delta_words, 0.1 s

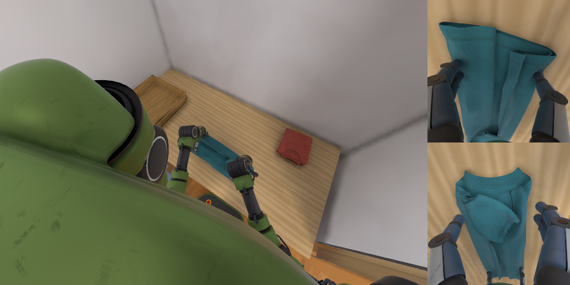R 148 796 229, 0 100 0, -65 0 -76, 124, tips 0 -71 145, 12 70 147, -12 70 147. L -83 838 427, 0 100 1, 58 -1 81, 123, tips 0 71 146, 12 -69 147, -12 -70 147. Base. Camera 856, 0 89 45, 100 0 0

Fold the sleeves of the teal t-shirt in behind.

R left 2 up 14 away 5 tipaway 0 close 1t500501500i500500500m500500500 L left 1 down 5 near 1 tipnear 1 close 15t500497500i500501500m500501500 B500500500
